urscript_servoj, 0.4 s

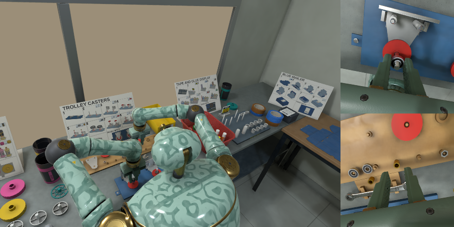R joints 122 18 -111 81 135 -92 87, 588 -83 80, 1 0 -100, -1 -100 0, 24. L joints 130 18 -112 122 126 -79 118, 394 47 62, -1 1 -100, -1 -100 -1, 21. Torso joints 188. Base. Camera -184 315 926, 64 -50 -58, -55 -83 10
servoj([2.1301, 0.3068, -1.9302, 1.4097, 2.3615, -1.6142, 1.5166]) # right
rq_move(199) # right
servoj([2.2695, 0.3156, -1.9616, 2.1342, 2.2037, -1.3732, 2.0647]) # left
rq_move(207) # left
set_torso([0.188])
set_base([0.000, 0.000, 0.0000])

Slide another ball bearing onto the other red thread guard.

servoj([2.2525, 0.3150, -1.9728, 2.1349, 2.1765, -1.3632, 2.0676]) # left
rq_move(255) # left
set_base([0.000, 0.000, -0.0002])
